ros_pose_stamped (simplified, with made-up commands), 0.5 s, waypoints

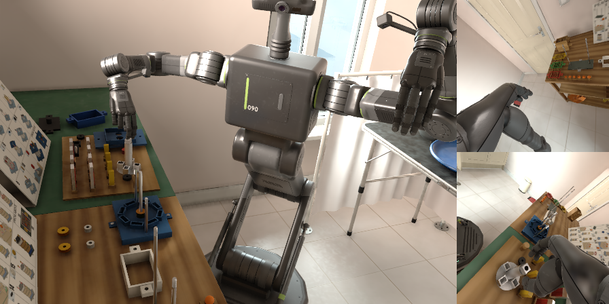R 243 -410 154, 0 0 -100, 66 75 0, 42, tips 15 18 124, 23 75 125, 7 76 125, -10 40 66, -22 39 60. L 417 395 478, 0 0 -100, -100 0 0, 96, tips 15 12 123, 21 -106 124, 4 -106 125, -13 -107 122, -28 -104 102. Base. Camera 1345 380 816, -82 -32 -47, -40 91 8
right_pose: {position: {x: 0.2429, y: -0.4101, z: 0.1544}, orientation: {x: 0.355, y: 0.935, z: 0.001, w: 0.002}}
right_gripper: {position: 0.0420}
right_thumb: {thumb_x: 0.0147, thumb_y: 0.0184, thumb_z: 0.1241}
right_index: {index_x: 0.0234, index_y: 0.0752, index_z: 0.1254}
right_middle: {middle_x: 0.0065, middle_y: 0.0755, middle_z: 0.1253}
right_ring: {ring_x: -0.0102, ring_y: 0.0400, ring_z: 0.0658}
right_little: {little_x: -0.0217, little_y: 0.0387, little_z: 0.0595}
left_pose: {position: {x: 0.4174, y: 0.3954, z: 0.4782}, orientation: {x: -0.707, y: 0.707, z: 0.000, w: 0.001}}
left_gripper: {position: 0.0960}
left_thumb: {thumb_x: 0.0150, thumb_y: 0.0120, thumb_z: 0.1231}
left_index: {index_x: 0.0211, index_y: -0.1057, index_z: 0.1242}
left_middle: {middle_x: 0.0040, middle_y: -0.1062, middle_z: 0.1253}
left_ring: {ring_x: -0.0125, ring_y: -0.1069, ring_z: 0.1215}
left_little: {little_x: -0.0281, little_y: -0.1044, little_z: 0.1022}
base: {forward: 0.0000, left: 0.0000, turn_left: 0.000}

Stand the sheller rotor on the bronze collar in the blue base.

right_pose: {position: {x: 0.2459, y: -0.4091, z: 0.1113}, orientation: {x: 0.351, y: 0.936, z: 0.000, w: 0.000}}
right_gripper: {position: 0.0421}
right_thumb: {thumb_x: 0.0148, thumb_y: 0.0188, thumb_z: 0.1241}
right_index: {index_x: 0.0233, index_y: 0.0753, index_z: 0.1254}
right_middle: {middle_x: 0.0065, middle_y: 0.0750, middle_z: 0.1252}
right_ring: {ring_x: -0.0102, ring_y: 0.0399, ring_z: 0.0658}
right_little: {little_x: -0.0214, little_y: 0.0386, little_z: 0.0595}
left_pose: {position: {x: 0.4182, y: 0.3954, z: 0.4781}, orientation: {x: -0.707, y: 0.707, z: 0.000, w: 0.001}}
base: {forward: 0.0001, left: -0.0001, turn_left: 0.000}
